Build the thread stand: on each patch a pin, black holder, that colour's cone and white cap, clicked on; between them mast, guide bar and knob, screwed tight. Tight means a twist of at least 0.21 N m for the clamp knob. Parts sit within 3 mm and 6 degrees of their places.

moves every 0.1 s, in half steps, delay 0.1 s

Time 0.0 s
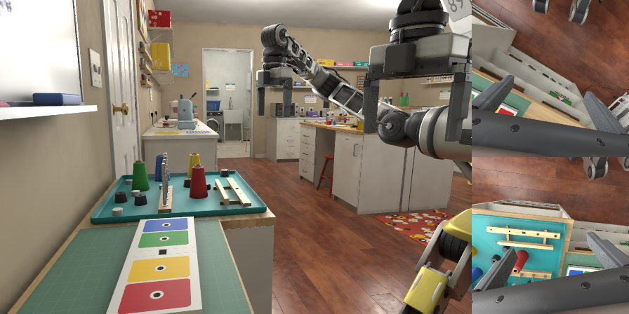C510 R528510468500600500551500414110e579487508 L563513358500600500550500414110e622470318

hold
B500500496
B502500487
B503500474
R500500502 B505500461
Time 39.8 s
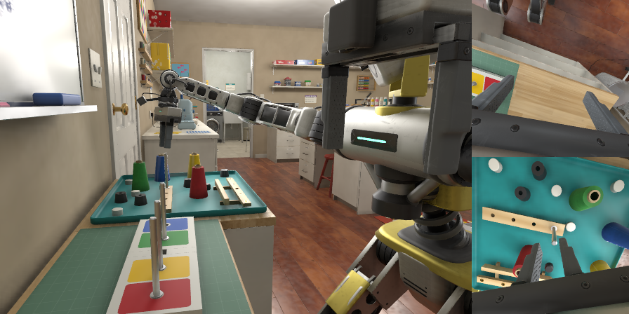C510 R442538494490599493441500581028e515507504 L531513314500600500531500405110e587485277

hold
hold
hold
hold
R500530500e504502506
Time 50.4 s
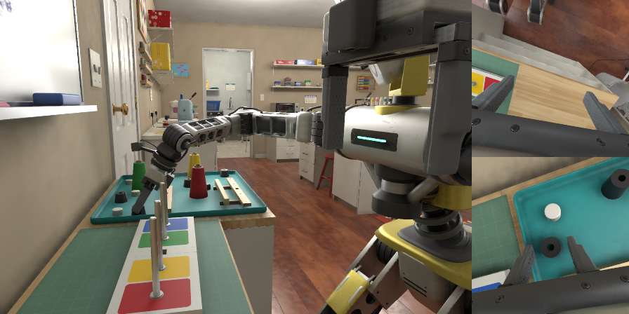C510 R434571442449586495490500599052e509517499 L531513314500600500531500405110e587485277

R500500500500500500460
R502500500500500500462
hold
R500496498
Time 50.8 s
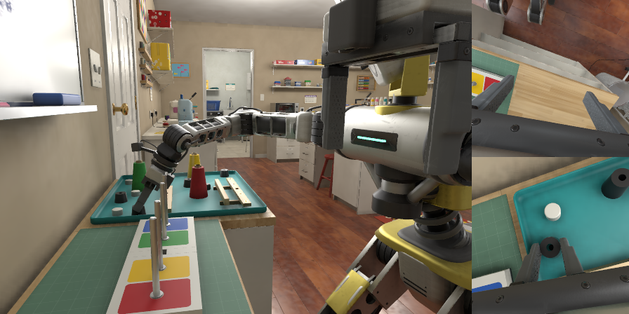C510 R434571442449586495490500599031e509517499 L531513314500600500531500405110e587485277

R504474490
R509448476
R514426461
R521420447
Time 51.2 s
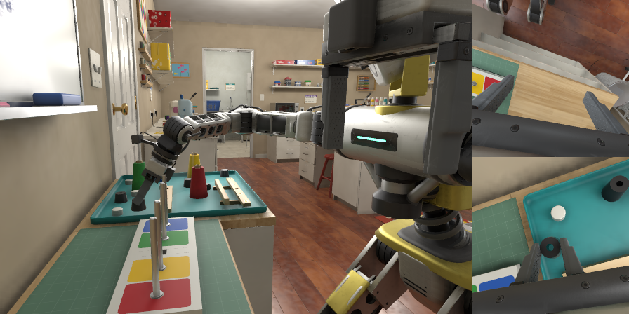C510 R436563438449586495490500599031e508515499 L531513314500600500531500405110e587485277

R525422435e476464465
R527430429e474462459
R530438423e472466453
R532446417e471468445
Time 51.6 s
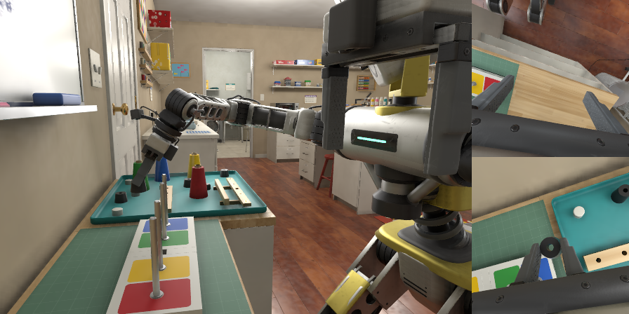C510 R441547424449586495490500599031e504508492 L531513314500600500531500405110e587485277

R534450414e473468441
R534454414e475466435
R534458412
R536464410
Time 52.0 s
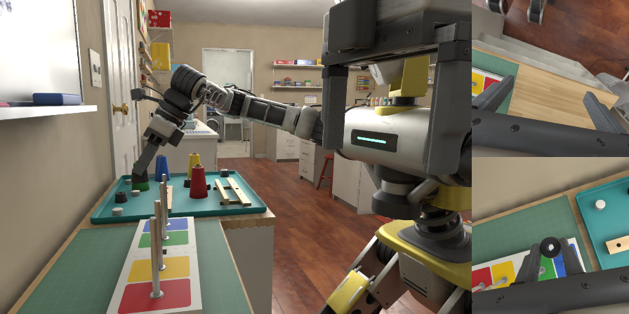C510 R449536405449586495490500599031e498501479 L531513314500600500531500405110e587485277

R537474408
R537480406
R539488404498498500500
R539494404
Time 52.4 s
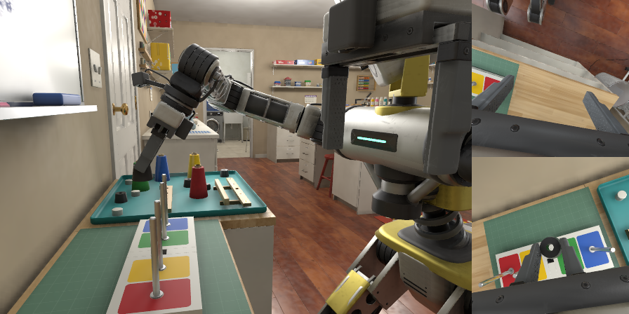C510 R457531385449586495490500599031e494496461 L531513314500600500531500405110e587485277

R539498404
R539500404
R539504404
R537508408
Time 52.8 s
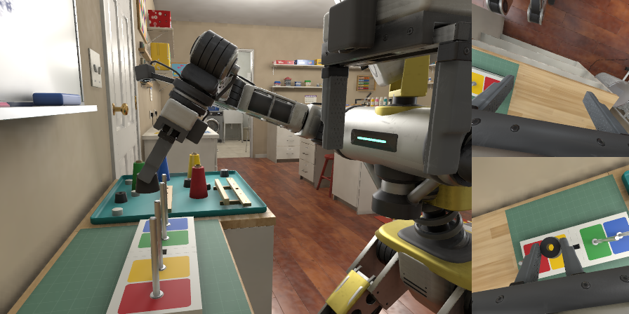C510 R465530364449586494489500599031e494493441 L531513314500600500531500405110e587485277

R528514427
R518514451
R509508476
R504502492
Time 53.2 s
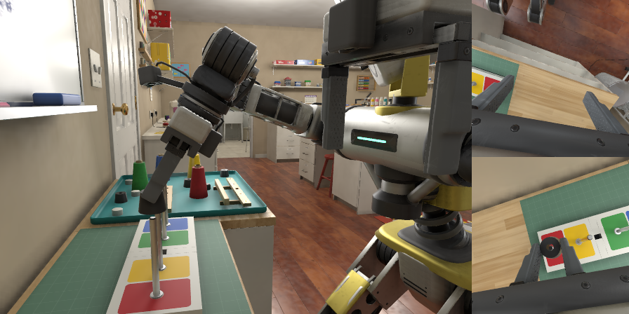C510 R471533350449586494489500599031e497494425 L531513314500600500531500405110e587485277

hold
hold
R498506500
R498512502
R498514502
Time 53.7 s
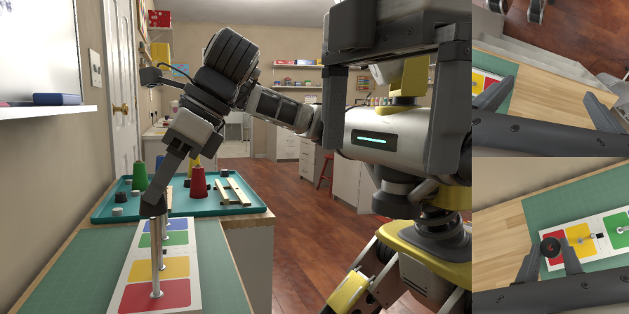C510 R471534349449586494489500599031e497494424 L531513314500600500531500405110e587485277

R500514500
R500518500
R500520500
R500514500
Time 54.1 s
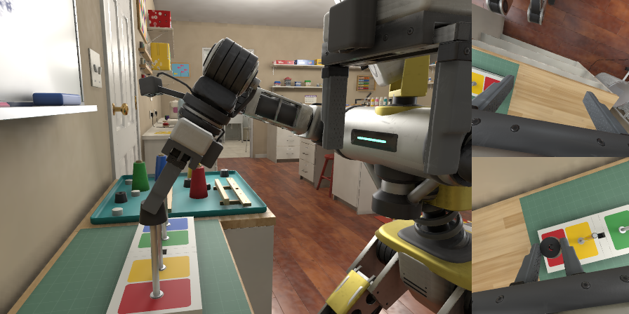C510 R471537349449586494489500599031e497496425 L531513314500600500531500405110e587485277

hold
hold
hold
R500522500
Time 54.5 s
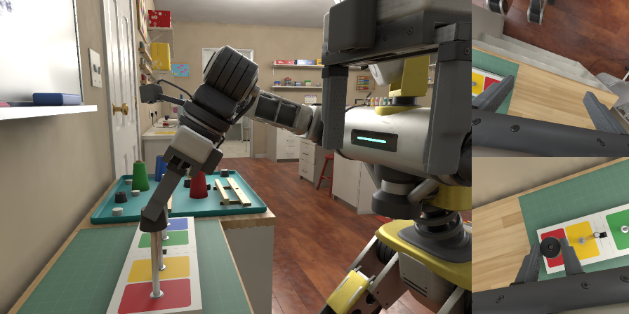C510 R471539349449586494489500599031e496497425 L531513314500600500531500405110e587485277

R500546500
R500564500e494522500
R500572500
R500576500
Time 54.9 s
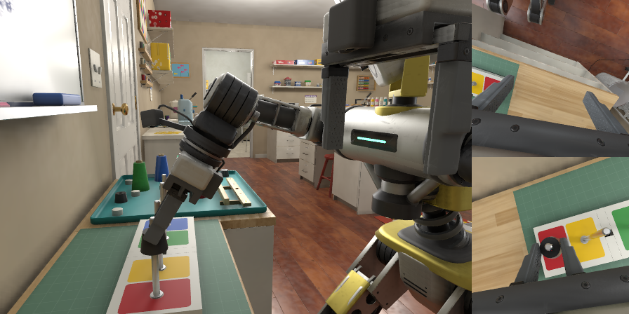C510 R471549349449586494489500599031e495500425 L531513314500600500531500405110e587485277

R500572500
R500560500
R500544500
R500522500
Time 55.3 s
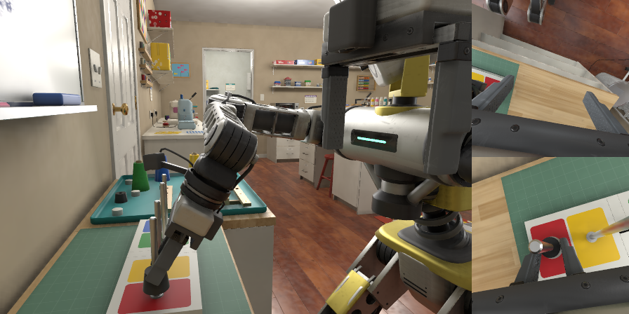C510 R471564349449586494489500599031e494507424 L531513314500600500531500405110e587485277

hold
hold
R500500500500500500521
hold
hold
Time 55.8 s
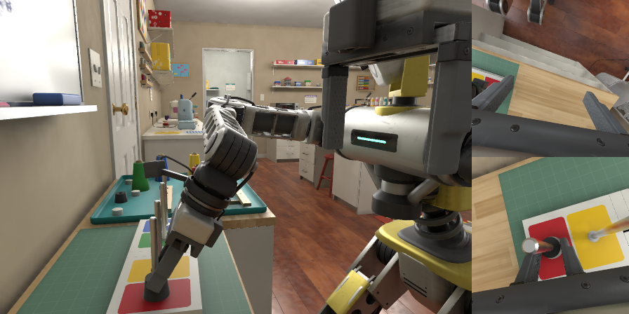C510 R471565349449586494489501599032e494509424 L531513314500600500531500405110e587485277

hold
R500484500
R500454500
R500422500
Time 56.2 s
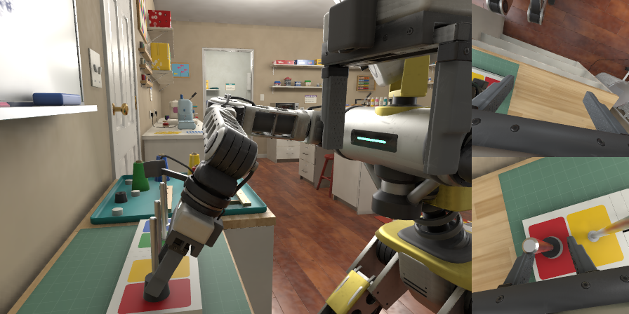C510 R471564349449586494489501599052e494508424 L531513314500600500531500405110e587485277

R500402500
R496400510
R489406525500498500500
R476430549500496500500
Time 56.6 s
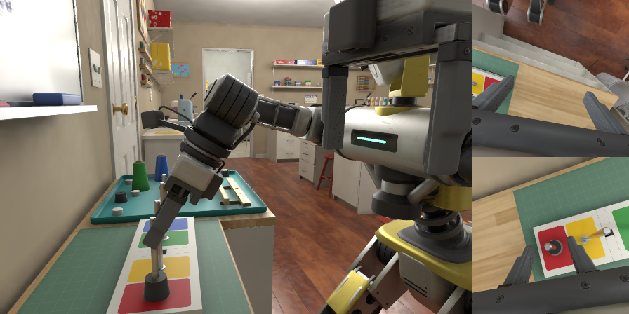C510 R471545350449586494489501599052e495499426 L531513314500600500531500405110e587485277

R462462574502494500500
R453488592502494500500
R451502596500494500500
R453512596500494500500
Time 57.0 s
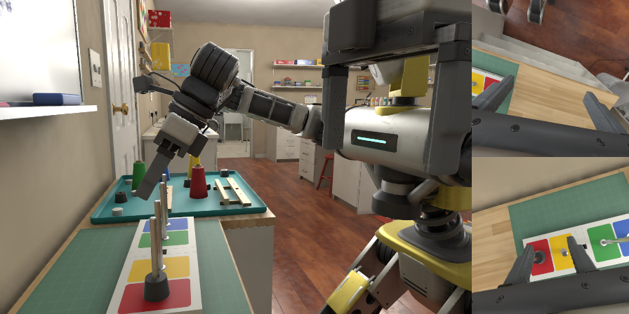C510 R463535365449586492485500599052e493495441 L531513314500600500531500405110e587485277

R453518596500494500500
R453524594500494500500
R453528592500492500500e512520589
R453530592502492500500
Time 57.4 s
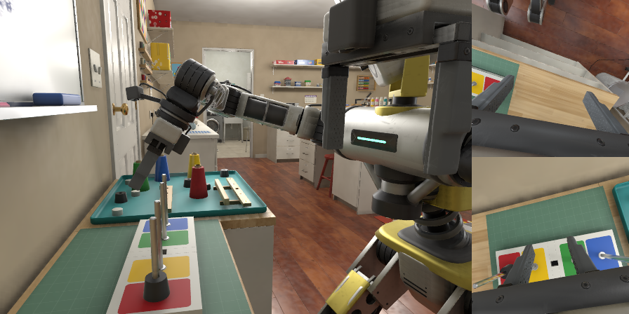C510 R453538386449585489480500598052e493500462 L531513314500600500531500405110e587485277

R455528592502494500500
R455530592500494500500
R453530594500494500500
R453528594500494500500
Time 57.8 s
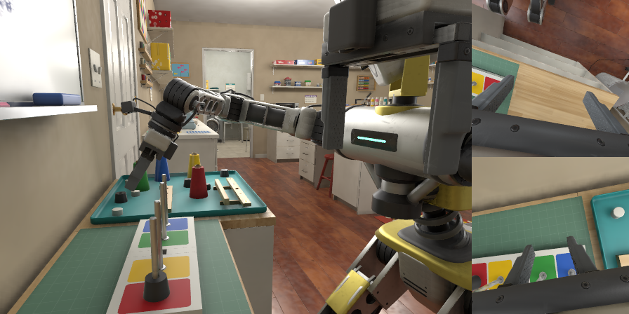C510 R443545406450586487475500597052e497505480 L531513314500600500531500405110e587485277

R455528592500494500500
R455528592500494500500
R453530592500494500500
R453530592500492500500e524512533
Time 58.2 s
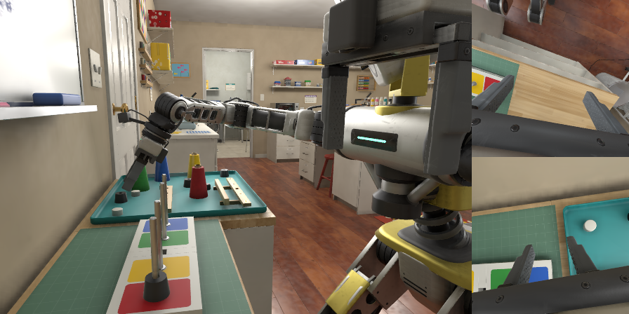C510 R433551426451586484470500595052e504511492 L531513314500600500531500405110e587485277

R455528594500492500500
R455526594500494500500
R455530592502494500500
R455530592502494500500
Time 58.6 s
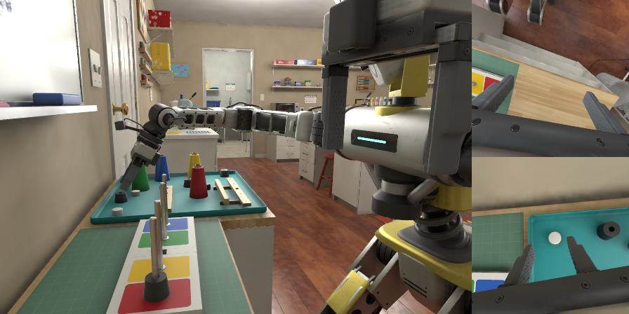C510 R423557447452586481465501594052e508514499 L531513314500600500531500405110e587485277

R455528592500494500500
R460524582500494502500
R469520563502494502500
R480512539
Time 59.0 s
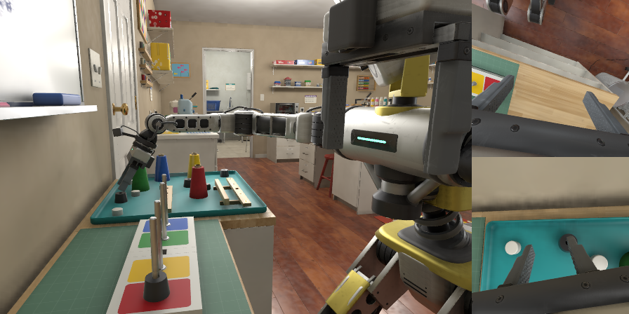C510 R414564466453586479461501592052e509517499 L531513314500600500531500405110e587485277

R491504516
R498500502500500500500
R500500500
hold
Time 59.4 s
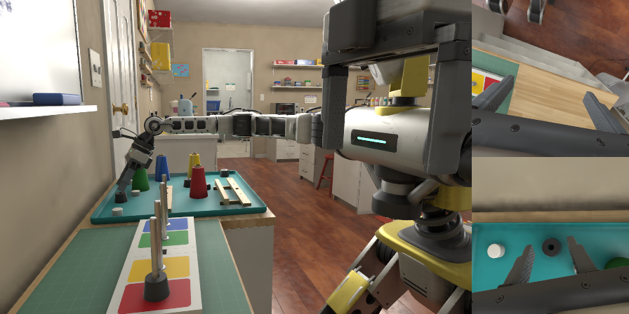C510 R411565471453586479459500591052e508518498 L531513314500600500531500405110e587485277

hold
R500518498
R502534496
R502536496
R500528500
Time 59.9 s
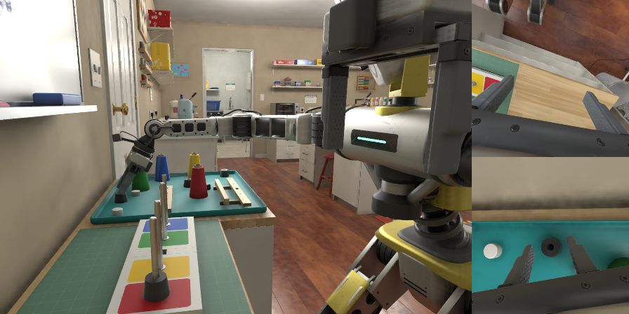C510 R411569471453586479459500591052e508519498 L531513314500600500531500405110e587485277

R500518500
R500510500
R500504500
hold
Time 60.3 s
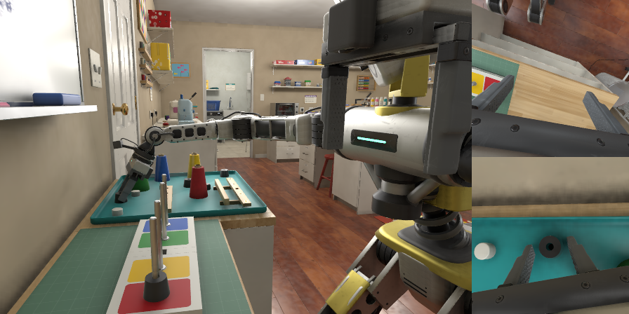C510 R411573471453586479459500591052e508521498 L531513314500600500531500405110e587485277

hold
R500498500500500500460
R500498500500500500460
R500500500500500500460
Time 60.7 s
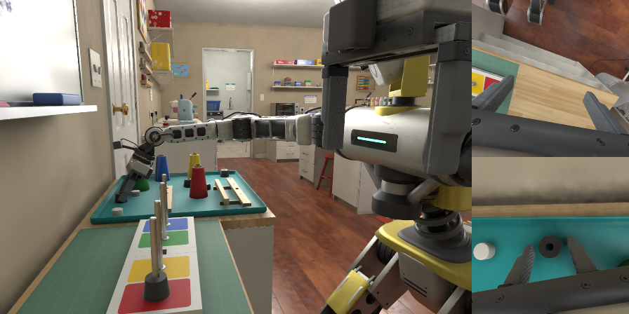C510 R411574471453586479459500591044e508521498 L531513314500600500531500405110e587485277

R500500500500500500490
R500496498500500500490
R507474488500498500490
R513450475
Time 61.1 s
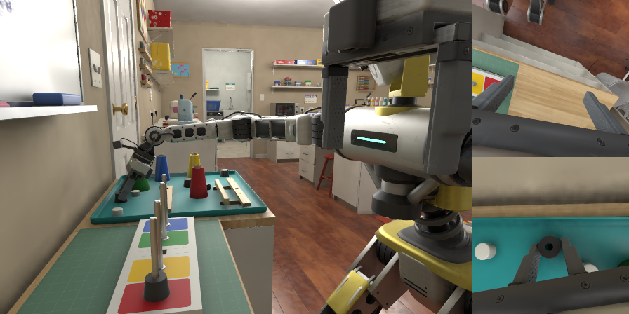C510 R411573470453586479459500591035e508521498 L531513314500600500531500405110e587485277

R526440455500496500500e510472510 Le498500500
R537442434500494500500
R544450420500494500500
R546460414500492498500
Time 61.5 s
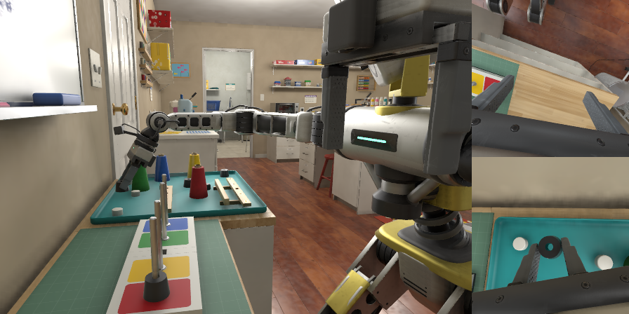C510 R418560459453585478456499590035e510516500 L531513314500600500531500405110e586485277

R546464412500492498500
R548464412498492500500
R548462412498492500500
R546462412500492500500
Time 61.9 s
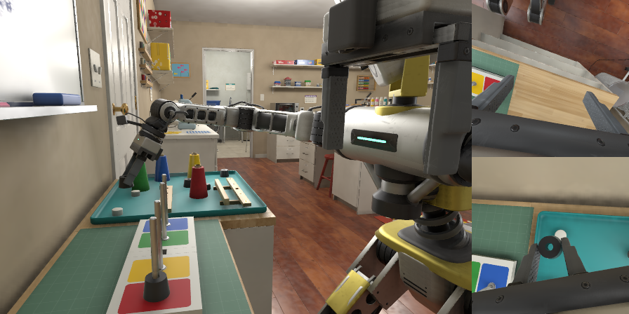C510 R428552440455585475451500587035e509513499 L531513314500600500531500405110e586485277

R546464412500492498500e481478475
R548464412500492498500e479476471
R548464412500492500500e479478469
R548464412500492500500e478476463
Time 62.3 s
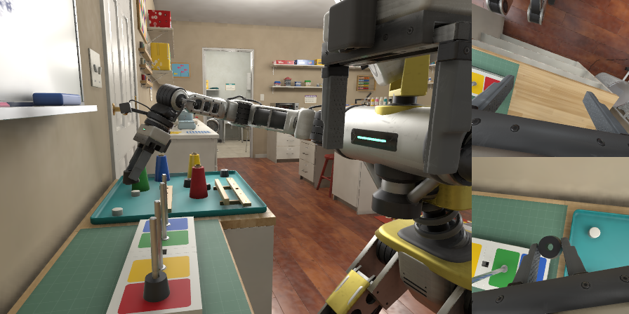C510 R439544421457586472446500584035e505509494 L531513314500600500531500405110e587485277

R548464412500492500500e476474457
R548466410500492500500e476476453
R548474410498492500500e477476447
R549480408498490500500
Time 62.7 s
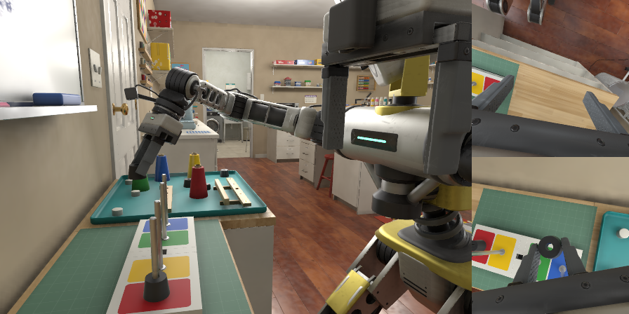C510 R449536401458586470441500581035e500504485 L531513314500600500531500405110e586485277

R551488408500490500500
R551496408500492500500
R551502408500492500500
R548506410500492500500
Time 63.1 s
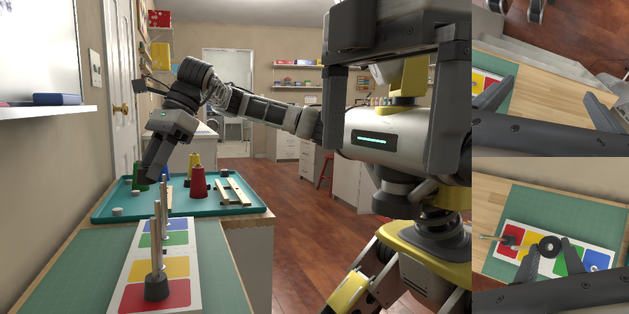C510 R460534381460586467436500577035e495500471 L531513314500600500531500405110e586485277

R540508428498494500500
R526510451498496500500
R513506477
R504502492
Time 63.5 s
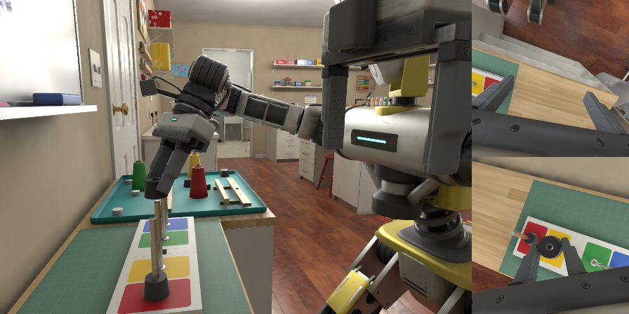C510 R468536367462586465433500574035e492498459 L531513314500600500531500405110e586485277

hold
hold
R500504502
R500508502
R500512502
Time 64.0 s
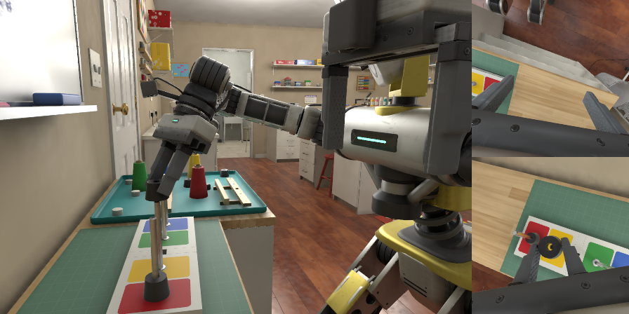C510 R468537367462586465433500574035e492499458 L531513314500600500531500405110e586485277

R500514500
R500518500
R500520500e500502502
R500514500
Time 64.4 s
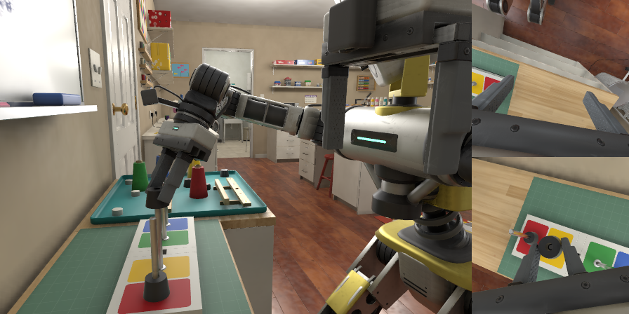C510 R468540367462586465433500574035e492500458 L531513314500600500531500405110e586485277

hold
hold
R500522500
R500546500
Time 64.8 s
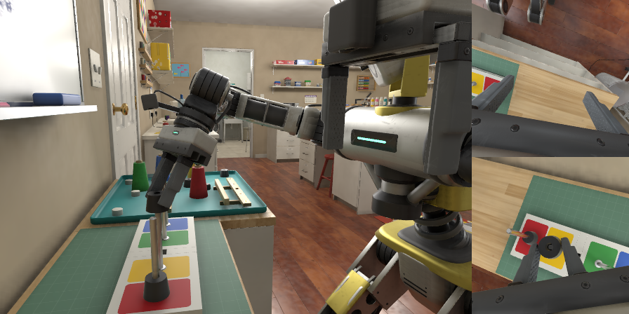C510 R468542367461585465433500574035e492500458 L531513314500600500531500405110e586485277

R500564500
R500572500
R500576500
R500574502
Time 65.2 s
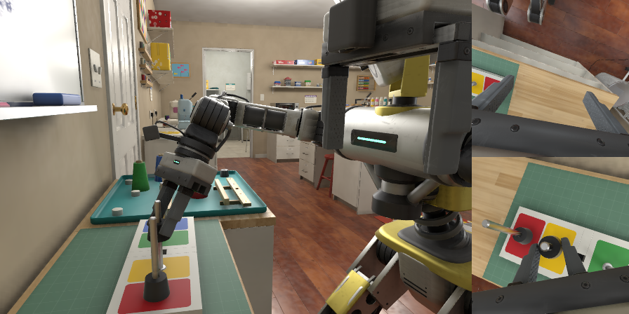C510 R468556367462586465433500574035e491506459 L531513314500600500531500405110e586485277

R500560500
R500542500
R502522500
hold
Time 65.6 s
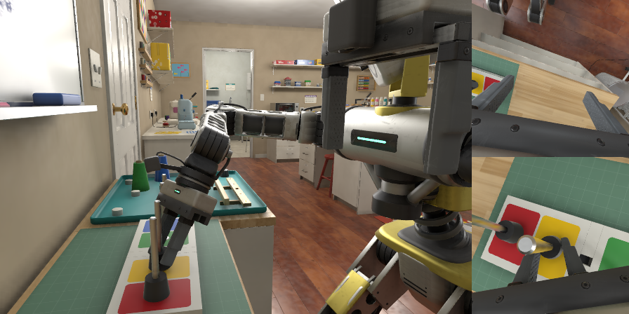C510 R468568367462586465433500574035e490513458 L531513314500600500531500405110e586485277

hold
hold
R500500500500500500518
hold
hold
